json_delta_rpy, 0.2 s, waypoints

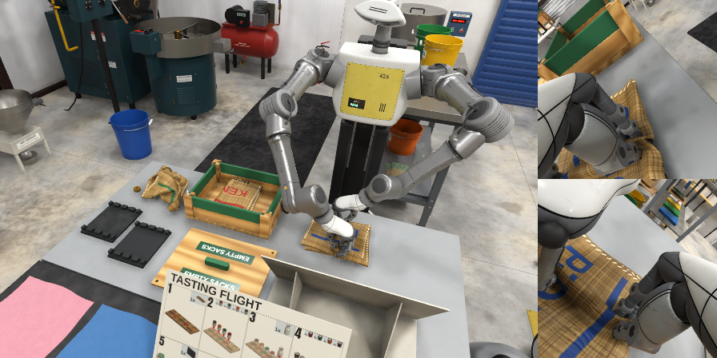R 680 24 21, 0 2 -100, -7 100 2, 5, tips 16 34 134, 25 53 136, 7 57 136, -12 52 132. L 552 8 22, 1 -2 -100, -6 100 -2, 3, tips 16 -34 134, 25 -53 135, 5 -54 135, -12 -53 132. Base. Camera 1537 53 918, -76 -25 -60, -33 94 2

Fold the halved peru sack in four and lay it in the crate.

{"right": {"position": {"x": 1.1, "y": -1.2, "z": -4.6}, "rotation": {"roll": -0.1, "pitch": 0.0, "yaw": 0.1}, "grip": 0.00, "thumb": {"thumb_x": 7.0, "thumb_y": 50.0, "thumb_z": -26.0}, "index": {"index_x": -7.6, "index_y": -26.2, "index_z": -14.1}, "middle": {"middle_x": -2.2, "middle_y": -17.1, "middle_z": -8.5}, "ring": {"ring_x": 0.1, "ring_y": -0.6, "ring_z": -0.1}}, "left": {"position": {"x": -1.0, "y": 0.4, "z": -3.6}, "rotation": {"roll": 0.0, "pitch": 0.3, "yaw": 0.2}, "grip": 0.00, "thumb": {"thumb_x": 7.0, "thumb_y": -48.9, "thumb_z": -26.0}, "index": {"index_x": -8.0, "index_y": 27.1, "index_z": -15.0}, "middle": {"middle_x": 0.4, "middle_y": 14.6, "middle_z": -8.5}, "ring": {"ring_x": 0.1, "ring_y": 1.6, "ring_z": -0.6}}}
